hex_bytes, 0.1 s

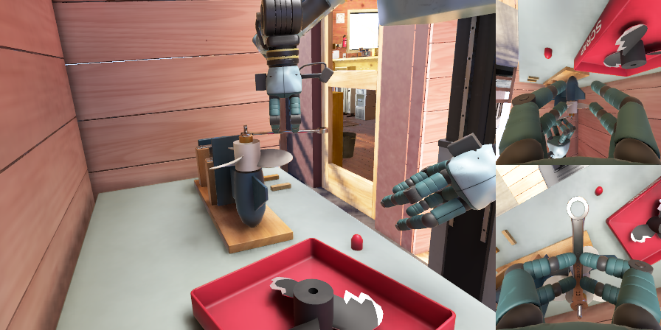R 65 141 658, 0 100 1, -9 1 -100, 3, tips 19 -10 109, 19 9 109, -19 9 109, -19 -11 109. L 211 210 451, -65 57 50, -61 0 -79, 34, tips 19 25 131, 19 -25 131, -19 -25 131, -19 25 131. Base. Camera 355, -2 29 96, 100 7 0

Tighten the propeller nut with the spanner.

801815800800801840FFF800800800800800800800800800800800800800800800800800800B2B800800800800800800800800800800800800800800800
